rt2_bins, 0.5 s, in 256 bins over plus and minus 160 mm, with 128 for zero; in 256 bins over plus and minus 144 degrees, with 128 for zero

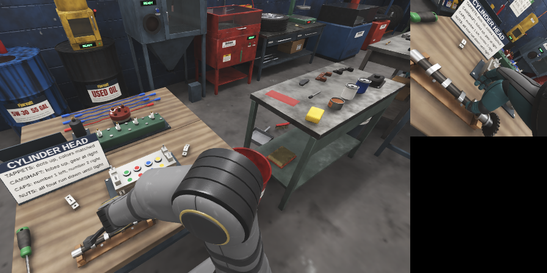R 408 169 93, 0 0 -100, 100 0 0, 39, tips 12 14 104, 20 65 105, 5 66 105. Base. Camera 10 113 696, 64 -41 -65, -54 -84 0

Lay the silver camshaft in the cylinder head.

0 127 129 125 128 128 128 130 128 128 128 128 128 128 128 128 128 128 128 128
